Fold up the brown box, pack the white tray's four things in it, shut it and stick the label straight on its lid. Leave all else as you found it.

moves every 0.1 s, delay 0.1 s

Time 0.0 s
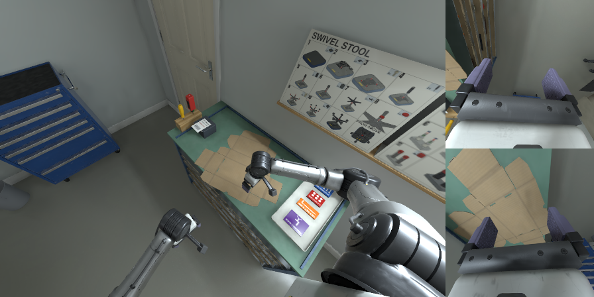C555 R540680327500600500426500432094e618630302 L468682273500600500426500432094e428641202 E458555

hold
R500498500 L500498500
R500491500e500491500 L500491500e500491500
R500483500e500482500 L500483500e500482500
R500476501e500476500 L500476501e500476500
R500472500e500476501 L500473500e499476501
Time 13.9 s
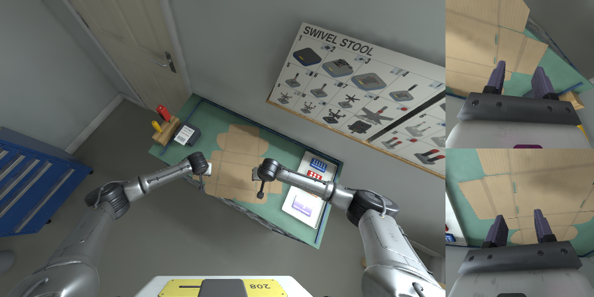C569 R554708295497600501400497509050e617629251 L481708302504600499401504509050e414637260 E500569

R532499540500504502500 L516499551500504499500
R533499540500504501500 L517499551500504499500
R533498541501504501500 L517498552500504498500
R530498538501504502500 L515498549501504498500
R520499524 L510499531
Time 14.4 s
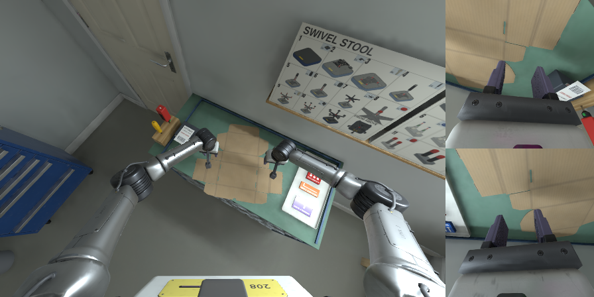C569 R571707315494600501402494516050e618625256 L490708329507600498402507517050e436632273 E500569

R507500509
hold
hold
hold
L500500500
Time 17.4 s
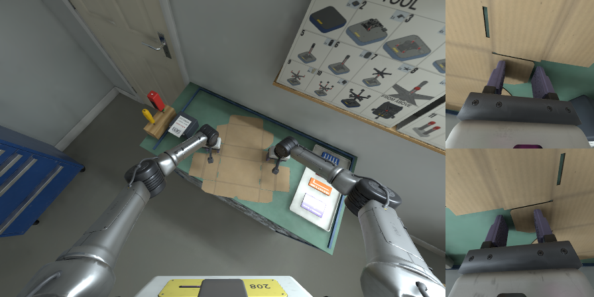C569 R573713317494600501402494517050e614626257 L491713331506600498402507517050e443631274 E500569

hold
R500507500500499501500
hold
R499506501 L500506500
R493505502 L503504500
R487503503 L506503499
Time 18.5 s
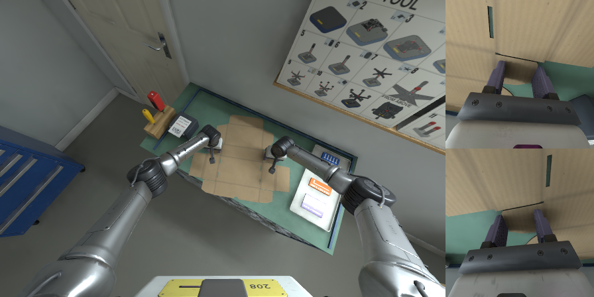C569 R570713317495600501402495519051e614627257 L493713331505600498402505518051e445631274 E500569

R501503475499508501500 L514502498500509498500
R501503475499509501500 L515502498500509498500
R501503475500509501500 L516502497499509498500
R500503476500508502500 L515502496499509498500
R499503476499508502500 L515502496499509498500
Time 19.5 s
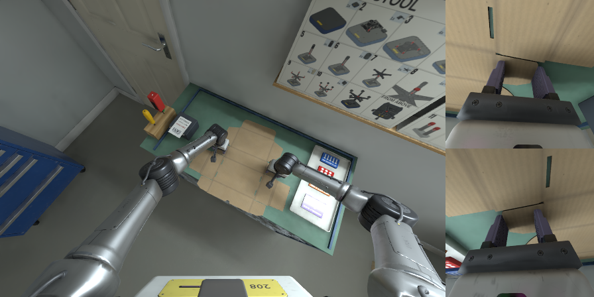C569 R571713297496600503411495545050e624628243 L501713332504600498411505545051e455629275 E500569

R498502491
R498500494 L507499495
R498497496 L506496495
R497492499500501502500 L506491496499501498500
R495487503501501503500 L505487498498501497500
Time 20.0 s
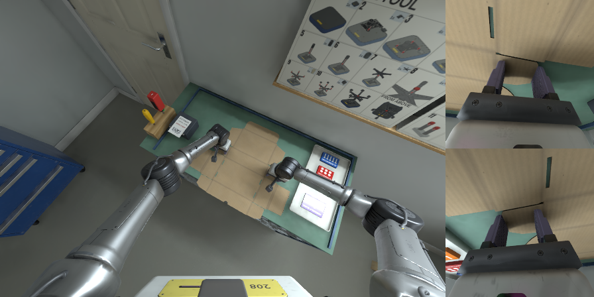C569 R571712294495600502412494548051e625627242 L503712331505600497412506548051e454629276 E500569

R494483505502500504500 L507484498498500496500
R492480505504500506500 L509482496497500494500
R488478507505500509500 L512479493495500491500
R484477508506500512500 L516478491493501488500e486499502
R479478511508500514500 L521479488492501486500
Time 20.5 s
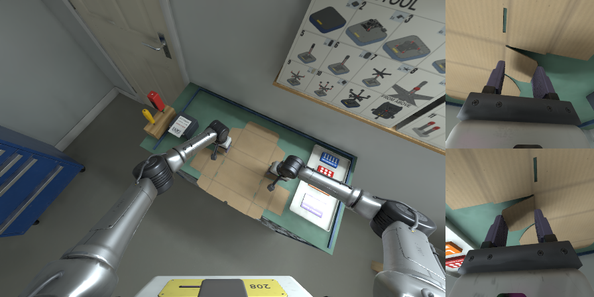C569 R569703295487599507414485548051e630623240 L505703330513599492413516547051e447628277 E500569

R474481514509500515500 L525482486492501485500
R470487516509499516500 L529487483492500484500
R469494517509499516500 L530495482491500484500
R470504516508499514500e489511504 L530504482492500486500
R474512514506500511500 L528512483494501489500
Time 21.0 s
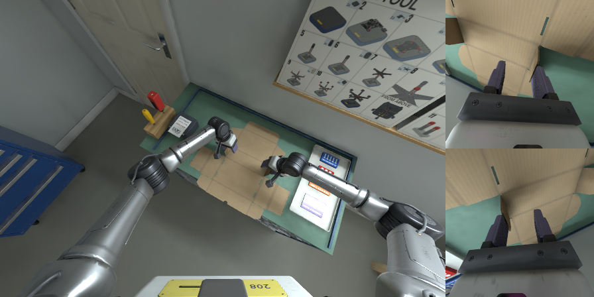C569 R556693302463591520420458544049e629625240 L517693324537591480420542543049e448630275 E500569

R478518511504500507500 L523519485496501493500
R484520508 L517520490
R488525506 L510525495
R492526504500500501500 L507526496
R496518501 L504517497
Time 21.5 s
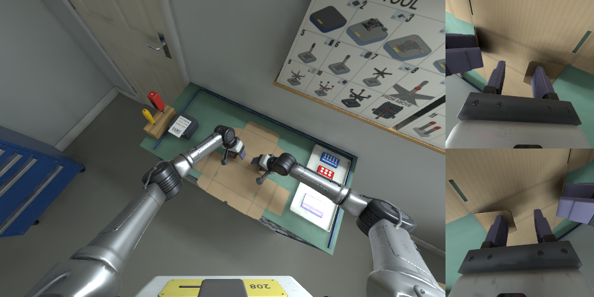C569 R547704307457587524424450542050e619632243 L527704318543587475424550542050e460632272 E500569

R499507500
hold
hold
R501484499497500495500 L499483500503500505500
R503467495494500490500 L495466499505500510500
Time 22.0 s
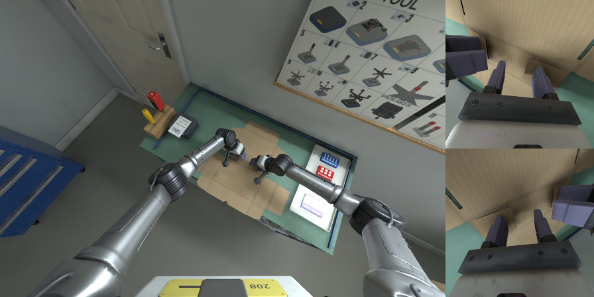C569 R547705307458588522423453543050e619632244 L527705318541588477423547542050e459632272 E500569

R503461482495500489500 L481462493506500510500e453498506
R503470465496500491500 L467471484505500508500e445500501
R501484450495500493500 L457485473503500507500
R501494445495500493500e514495483 L454494470503500507500
R502500446496500493500 L454501472503500507500
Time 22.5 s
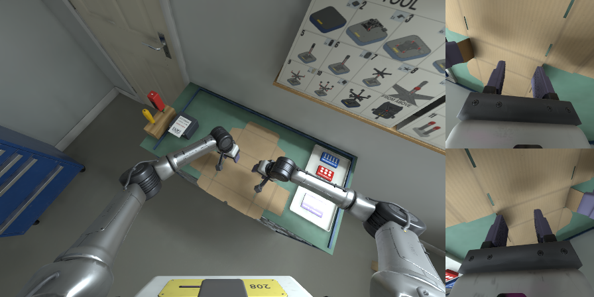C569 R548693289473595514417470546050e627627239 L511692309527595485417531546050e433633271 E500569

R502503447496500493500 L453504473504500507500
R501509446496500493500 L453509472503500507500
R500513446496500493500 L454513471503500508500
R501517449496500493500e499509482 L457518473503500508500
R501522453496500493500e496510484 L460523476504500507500
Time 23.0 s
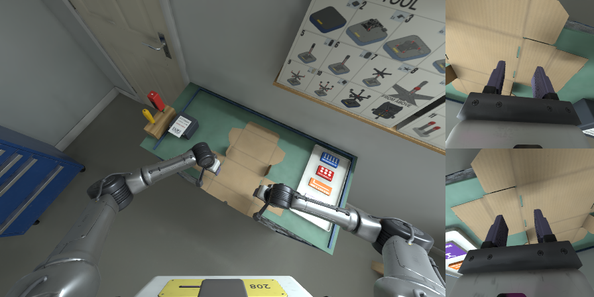C569 R549697261485599508414483548050e629630229 L488697295514599492413516547050e411635261 E500569

R501531461496500493500 L466532480504500507500
R500537470496500493500 L474537485503500506500
R501532484 L487532492502500504500
R501521495 L496521498
R502511501 L500511501
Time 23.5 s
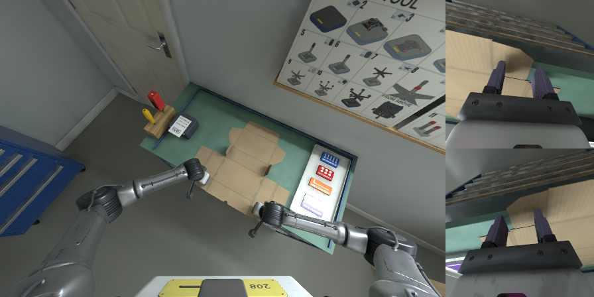C569 R549712248494600503413493548050e624636223 L477712288506600496412507548050e407638253 E500569

hold
hold
R496503503 L504503498
R492503505 L507503496
R490503506500500501500 L508502495499501499500
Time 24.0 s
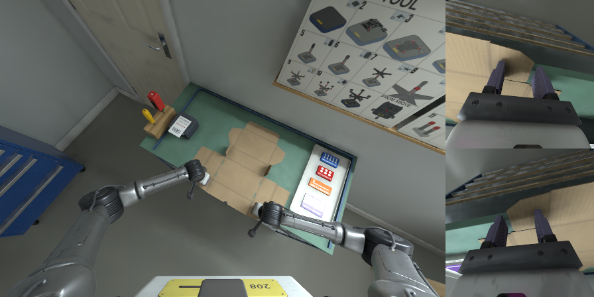C569 R548713249496600503413495549052e622637223 L477713288504600498412505547051e407638253 E500569

R492502505 L508502495
R496499502 L506499496e501498503
R498496501 L505496497
R497491501501500503500 L505491497498501497500
R495487503 L505487498
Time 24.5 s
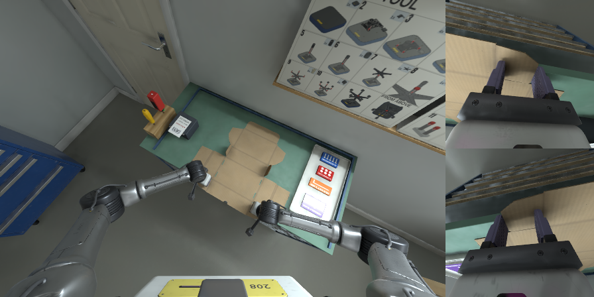C569 R547711250495600503413494549051e622638224 L478711287505600497413506548051e407637254 E500569

R494484504502500505500 L506484497498500496500
R492481505503499507500 L509481496497500494500
R488478507505499509500e508493502 L513478493495500491500
R484477509506500512500e508493502 L517477491493500488500
R479477512508500514500 L521479489492500486500
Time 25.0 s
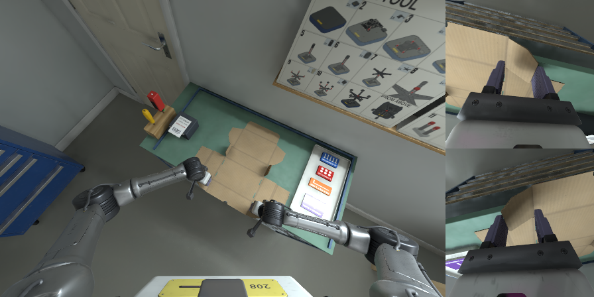C569 R544702251485599508414483548051e626634224 L481701286515598491414517547051e404635254 E500569

R475480514509500516500 L525482486492500484500
R471486516509499517500 L530487484491500483500
R470495517509499516500 L532494483491501484500
R470504516508500514500 L532503482492501486500
R473512514505500511500 L529511483494500488500
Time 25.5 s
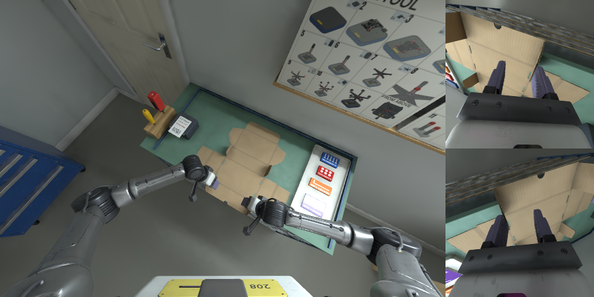C569 R530694259462590522421456544050e624636223 L494694279538590479421543544050e405638252 E500569

R479518511503499507500 L524518486
R484520510e485509505 L516520491498500497500
R489525507e486509504 L511525495
R492525504500500501500e487508502 L508526496
R496517501e493505500 L504517497
